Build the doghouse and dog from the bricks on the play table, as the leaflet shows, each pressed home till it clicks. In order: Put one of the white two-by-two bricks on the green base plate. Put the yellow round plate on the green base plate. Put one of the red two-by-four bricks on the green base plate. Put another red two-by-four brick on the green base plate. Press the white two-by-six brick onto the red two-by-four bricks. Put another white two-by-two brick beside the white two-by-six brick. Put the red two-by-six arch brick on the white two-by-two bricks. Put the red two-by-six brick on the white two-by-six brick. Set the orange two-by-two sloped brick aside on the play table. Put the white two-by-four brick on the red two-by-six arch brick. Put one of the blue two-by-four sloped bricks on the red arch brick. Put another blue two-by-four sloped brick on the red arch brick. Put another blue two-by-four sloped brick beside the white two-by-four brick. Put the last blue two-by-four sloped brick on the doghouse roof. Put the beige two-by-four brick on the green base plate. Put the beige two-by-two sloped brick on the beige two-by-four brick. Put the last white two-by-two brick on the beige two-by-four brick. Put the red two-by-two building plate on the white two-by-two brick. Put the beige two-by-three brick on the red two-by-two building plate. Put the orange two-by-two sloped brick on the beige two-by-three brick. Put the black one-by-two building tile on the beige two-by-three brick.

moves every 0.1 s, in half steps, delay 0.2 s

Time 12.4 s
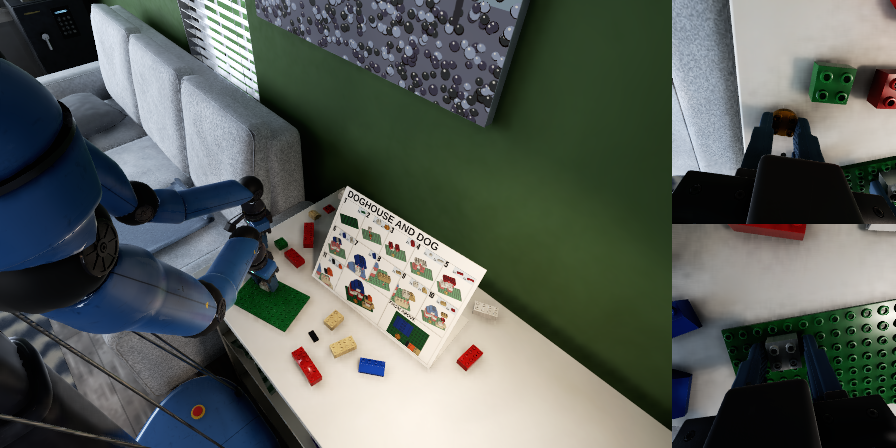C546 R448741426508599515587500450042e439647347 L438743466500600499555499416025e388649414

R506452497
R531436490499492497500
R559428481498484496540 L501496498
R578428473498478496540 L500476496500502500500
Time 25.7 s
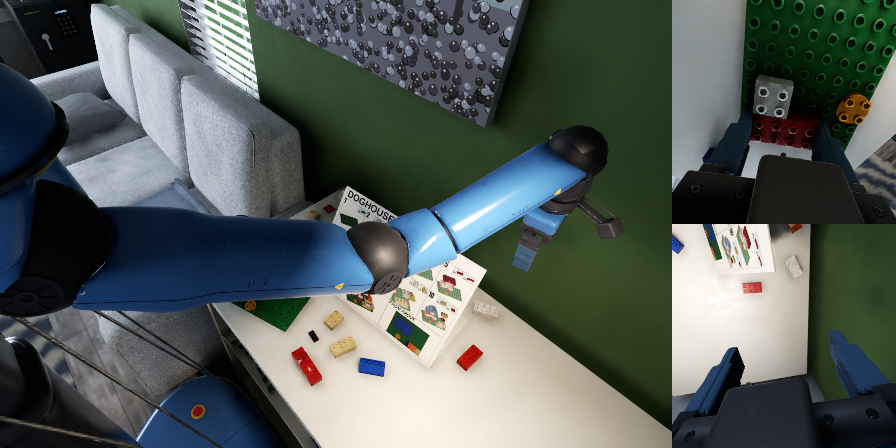C546 R590642376513598511565483574094e511605341 L439742427500600501451501413062e372654394

L498504499
hold
L498504499
R497502498502500501485 L500496500500500500500
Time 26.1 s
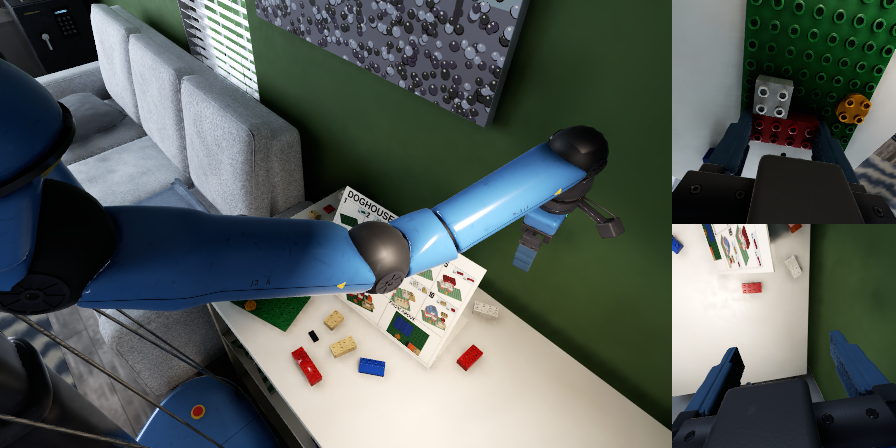C546 R590642377513599511565483574094e511605341 L439742427500600500450500413073e371655394

R491518492501504510500 L500476500
R483536486501506519500 L502452504500498500500
R476548482502510524500 L514430520500490500500
R471558479502512529500 L528416536500478500500
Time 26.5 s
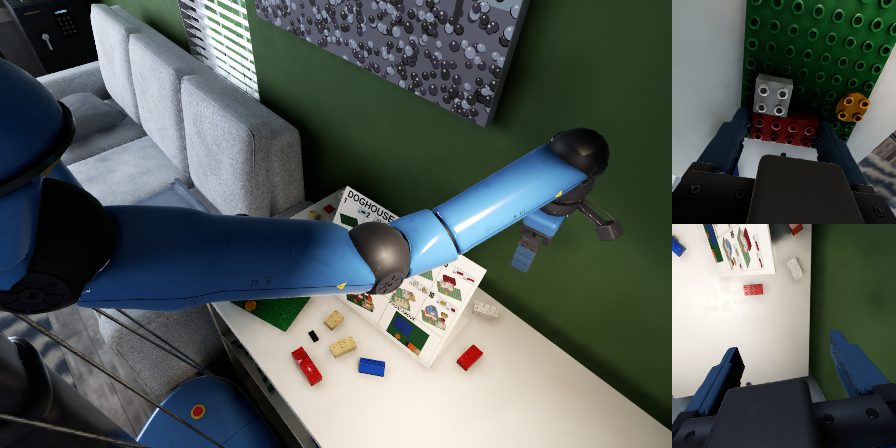C546 R589645376508599511567486573090e512605340 L439738427500600500451500413073e370655393

R476552482502510524500 L537412551500472500500
R484536488502506517500 L544414560499468502500
R494518494 L546416561499466502500
R498504499 L545416563500466500500
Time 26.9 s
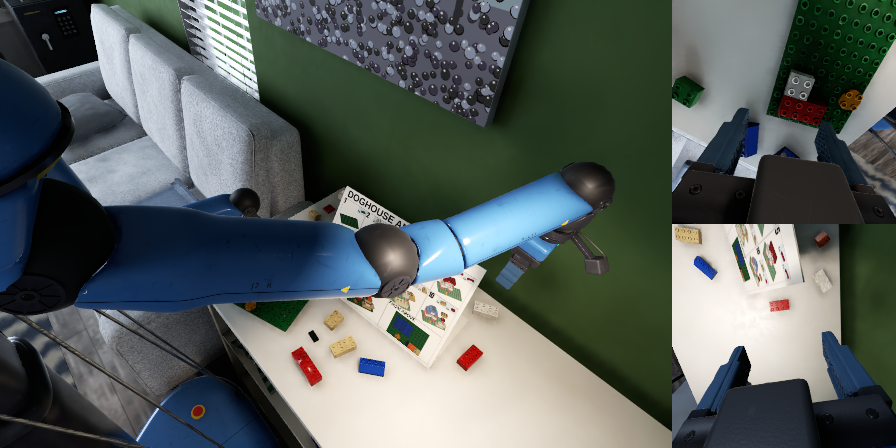C546 R583656372490599513574498567079e514603337 L445720436500600500466500406073e377654398

L545416563500464500500
L545416563500464500500
L546416561500466500500
L546416561500466500500
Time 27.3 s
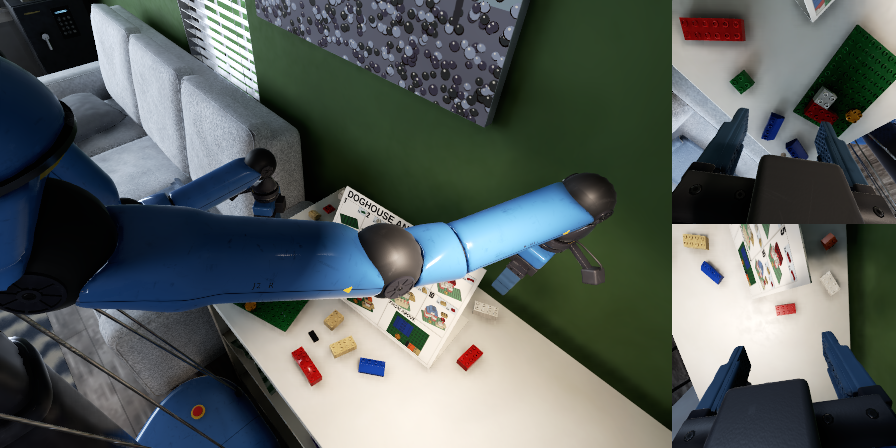C546 R583657372488598513574500567079e514603337 L456701450500600500493500400073e391650408

L545416563500466500500
L545418563500466500500
R500500500 L545418563500466500500
L546416561501466498500
